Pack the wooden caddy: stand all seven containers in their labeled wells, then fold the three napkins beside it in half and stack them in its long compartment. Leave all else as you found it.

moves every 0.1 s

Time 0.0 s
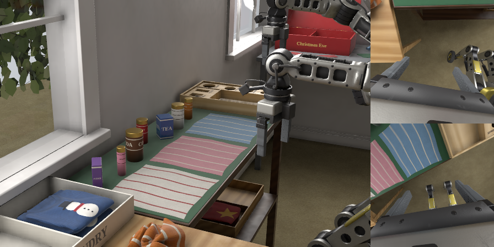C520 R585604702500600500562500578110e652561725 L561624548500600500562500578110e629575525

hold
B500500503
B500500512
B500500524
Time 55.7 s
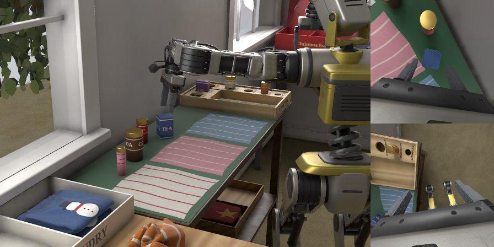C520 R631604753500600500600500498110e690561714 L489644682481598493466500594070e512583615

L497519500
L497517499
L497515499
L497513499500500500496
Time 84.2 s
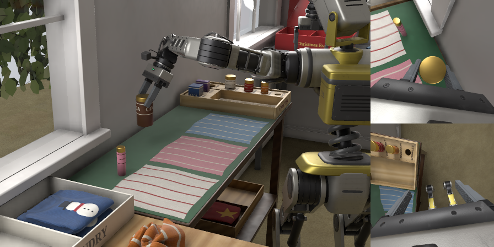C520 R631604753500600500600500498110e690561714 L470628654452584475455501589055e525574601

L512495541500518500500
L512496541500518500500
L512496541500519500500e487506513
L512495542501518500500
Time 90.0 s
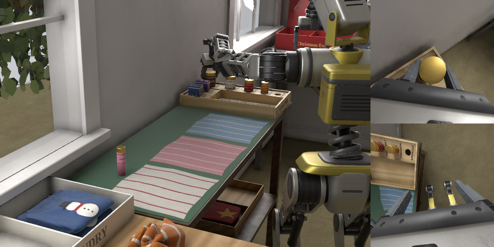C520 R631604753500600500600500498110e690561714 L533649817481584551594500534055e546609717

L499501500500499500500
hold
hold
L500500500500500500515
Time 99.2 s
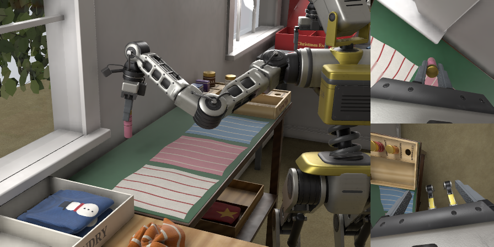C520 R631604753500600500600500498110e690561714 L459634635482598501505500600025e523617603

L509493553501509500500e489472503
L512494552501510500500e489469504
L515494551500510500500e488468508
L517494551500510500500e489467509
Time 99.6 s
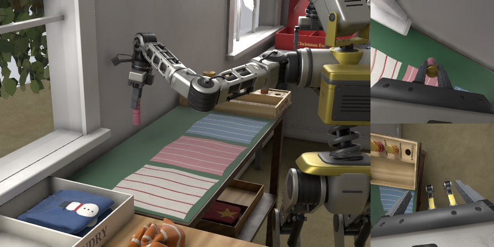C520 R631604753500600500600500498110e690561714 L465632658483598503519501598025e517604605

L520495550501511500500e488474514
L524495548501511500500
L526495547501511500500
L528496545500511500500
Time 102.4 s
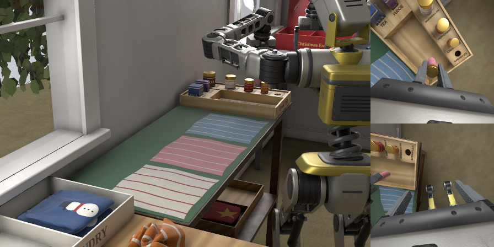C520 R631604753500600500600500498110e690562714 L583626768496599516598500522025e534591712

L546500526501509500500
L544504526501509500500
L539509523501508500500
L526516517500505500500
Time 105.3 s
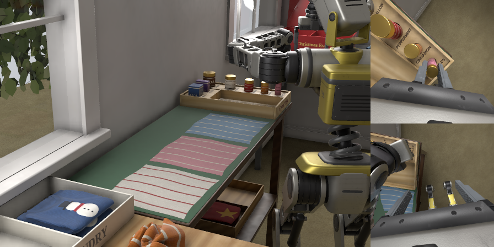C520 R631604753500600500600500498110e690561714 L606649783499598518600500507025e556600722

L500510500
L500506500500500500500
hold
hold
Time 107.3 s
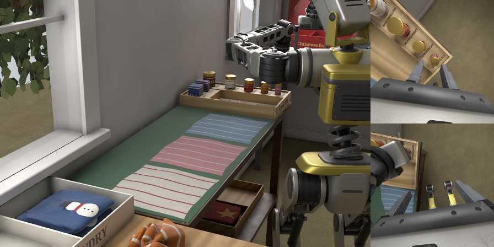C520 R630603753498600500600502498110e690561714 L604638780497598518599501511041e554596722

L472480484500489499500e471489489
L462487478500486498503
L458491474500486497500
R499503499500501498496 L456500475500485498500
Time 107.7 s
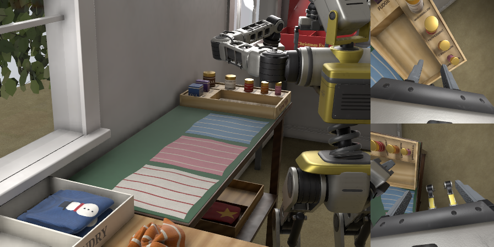C520 R631604753499600500600501498110e691561714 L588634771492598519594501533044e541594716

R495502494501498499500 L456501476500484499500
R490506489502494499492 L457501476500483499503
R482511482503489499500 L459503476500484500500
R476515476503486500490 L460506476500485500500
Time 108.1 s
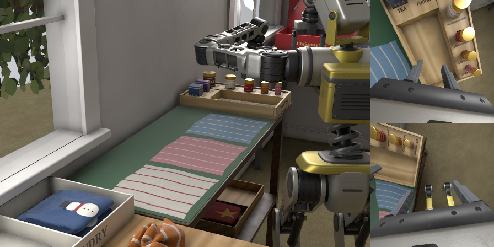C520 R625608747500600503600500510088e690561714 L569635761489598517584500555047e525596705

R473518473504484501500 L464509475501486500500
R471519471504483501490 L467512475501487501500
R470519469504482501500 L471515476500489501500
R470519469504482502491 L474517476500490501500
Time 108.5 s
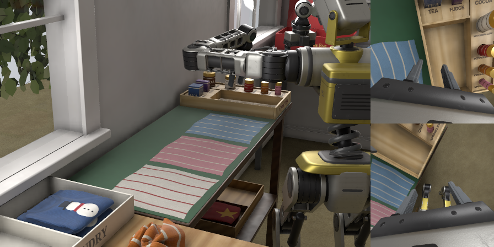C520 R612616734497600509594500535069e685563715 L555640750485598516572500570047e514598692

R470520470504483502500e483504499 L477518476500491501500
R470520471503483502492e481503498 L478518477500492501500e485500473
R471522472503483502500 L478518478501492501500
R472525474503484503495 L480516480501492501500
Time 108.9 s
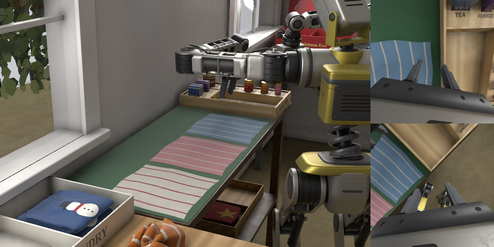C520 R599626722491599513581500558056e677565715 L545648740481597515562500578047e508599680

R474529477503485503500 L485513484500494500500
R476530480502487502496 L490509489500496500500
R477531483502489502500 L495505494
R479531486502490502497
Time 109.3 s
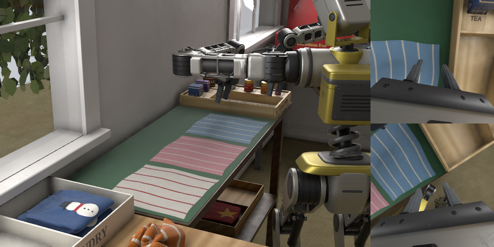C520 R588639713485598514569500573049e668571715 L542651736481597515558500581047e505599673

R481531487502490502500e482514499
R482528488501491502500e483513498
R485522490501493502500e487511498
R490515493501495502500
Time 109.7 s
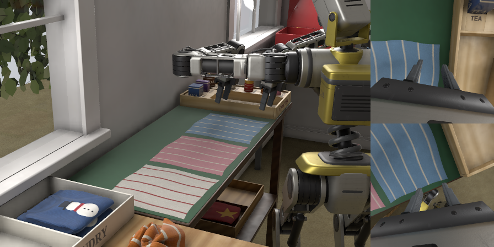C520 R581650708481597514559500581049e660577715 L542651736481597514558500581047e505599673

R495507497
hold
hold
hold
B500500505
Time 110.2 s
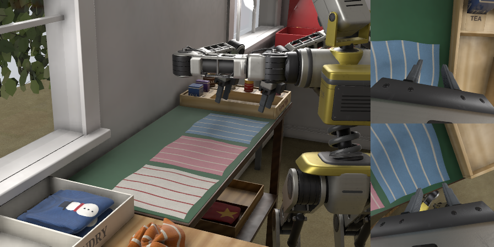C520 R580651708480597514558500581049e659578714 L542651736480597514558500581047e505599673

B500500519
L499500499 B500500537
R499501499 B500500551
L499500499 B500500554
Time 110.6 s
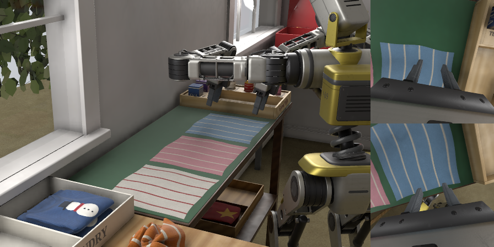C520 R572651701479597512548500588049e651578717 L530651724479597512548500588047e502599661

B500500547
B500500532
L501500501 B500500513
R501499501
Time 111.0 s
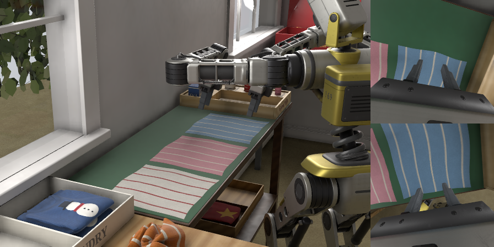C520 R567652696478597510541500591049e643578718 L524651716478597510541500591047e500599647

hold
hold
hold
R500507500 L500507501
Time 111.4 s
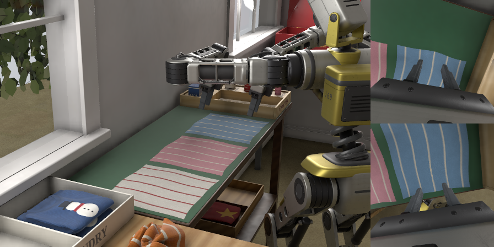C520 R567651697478597510541500591049e644578718 L524652716478597510541500591047e501599648

R500515501 L501515502
R500521501500501500500 L501521502500501500500
R501523501 L500523502
R501523500500501500500e496516501 L500523502500501500500
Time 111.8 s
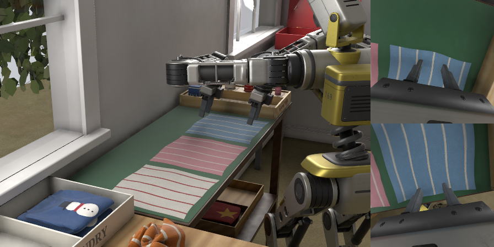C520 R568661697478597510542500591049e642582719 L524661717478597510542500591047e501601649

R500521501e498522503 L501521503
R500515501e499521503 L501515502
R500510501e502514503 L500510501
R500506500e501512502 L499507500
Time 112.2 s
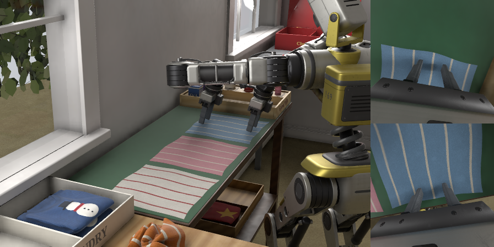C520 R568667697478597510543500590049e642590720 L524667718478597510543500590047e501603650

R500505500e502510502 L500505500
R500505500 L500504500
R500505501 L500504499
R500504500500500500497 L500504500
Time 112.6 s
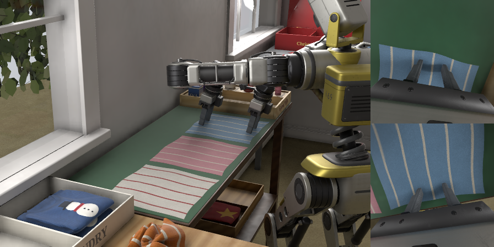C520 R568668697478597510543500590049e642593720 L524668718478597511543500590047e501603650

hold
hold
hold
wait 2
R500504501500500499495 L500504500500500500494
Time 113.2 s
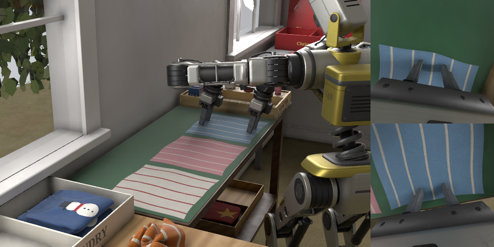C520 R568668697478597510543500590042e642593720 L524668718478597511543500590045e501604650

hold
hold
hold
R500504501500500500493 L500504499499500499494
hold
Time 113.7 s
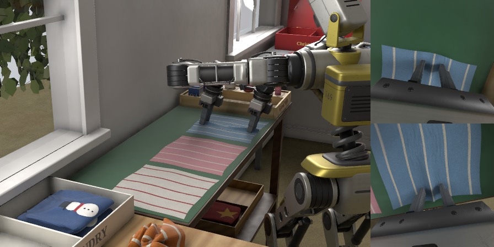C520 R568668697478597510543500590036e642593720 L524668718478597511543500590036e501604650

hold
hold
R500504500500500500494 L500504500500500500493
hold
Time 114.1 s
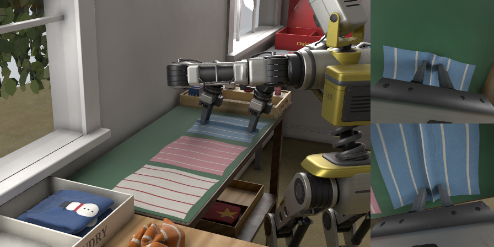C520 R568668697477597511543500590030e642593720 L524668718478597511543500590029e501604650

hold
hold
R500504500500500499493 L500504499500500500494
hold
hold
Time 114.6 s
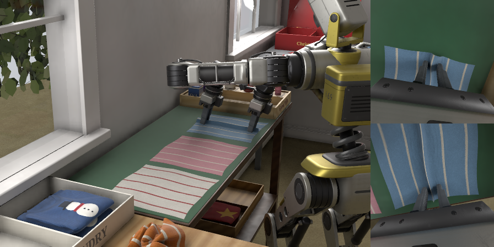C520 R568668697478597511543500590023e642593720 L524668718477597511543500590024e501604650

hold
R501504500500500500494 L500504500499500499494
hold
hold
hold
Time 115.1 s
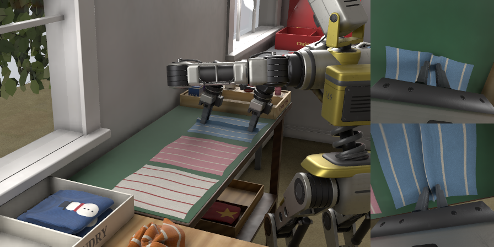C520 R568668697477597511543500590018e642593720 L524668718478597510543500590018e501604650

R501504501500500499493 L500504499500500500493
hold
hold
hold
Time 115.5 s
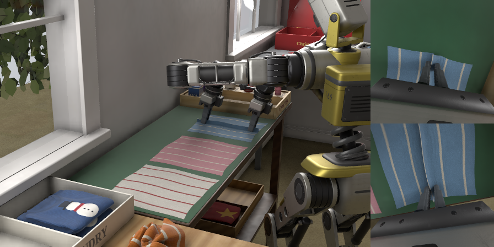C520 R568668697478597511543500590011e642593720 L524668718478597511543500590012e501604650

R501504500500500499496 L499504499499500500496
hold
L499504499
hold
R501504501500500500497 L499504499499500500497
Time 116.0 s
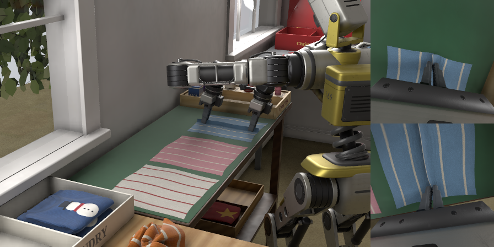C520 R568668697478597511543500590002e642593720 L525668718478597511543500590002e501604650

hold
hold
hold
R501504501500500499497 L499504499500500500497
hold
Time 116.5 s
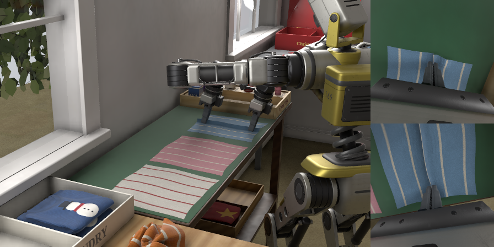C520 R568668697477597511543500590002e642593720 L525668718478597511543500590002e501604650

hold
R501496501 L499496499
R501488501 L499488499
R500481500 L500481500
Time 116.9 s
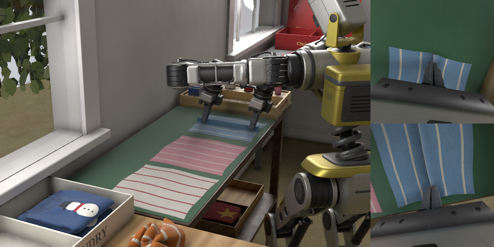C520 R568666697478597511543500590002e643592721 L524666718478597511543500590002e501603650

R500478499 L500478500
R500478499 L500478500
R500479500 L500478500
R500479500 L500478500
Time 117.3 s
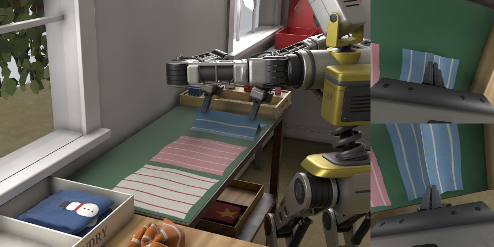C520 R568656697478597511543500590002e644588721 L524656718478597511543500590002e501601649

R500478501 L500479501
R500478501 L500479501
R501479502e503486499 L501479502
R501480504 L502480505
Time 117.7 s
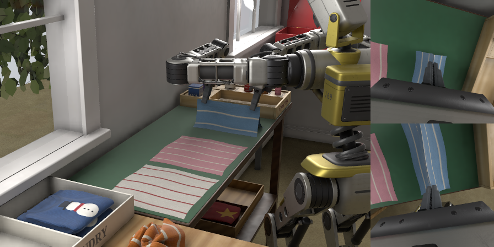C520 R568646698478597511543500590002e645583721 L524647718478597511543500590002e501599650

R502481508 L503481508
R503483512 L503483511
R504485514 L504485513e503494516
R504487512 L503487513
